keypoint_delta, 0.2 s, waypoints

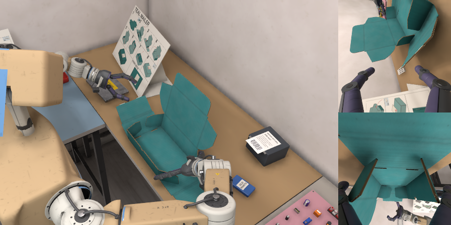R 62 979 759, -42 67 61, -82 0 -57, 126, tips 0 -100 127, 0 106 126. L -141 881 1071, 92 34 -19, -33 94 6, 92, tips 0 55 146, 0 -54 147. Base. Camera 1019, 2 68 73, 100 -3 0

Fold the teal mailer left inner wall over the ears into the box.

R500500500t500496497i500498501 L489544498527473497495455504t500501500i500500500 B500500500
